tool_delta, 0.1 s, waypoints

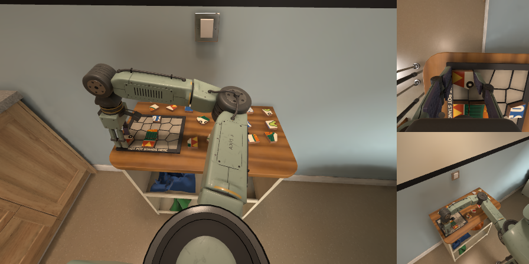R -292 452 371, -13 99 0, 4 1 100, 47. Base. Camera 1342, 0 75 66, 100 0 0

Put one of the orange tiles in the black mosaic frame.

R499501505500500502496 B500500500
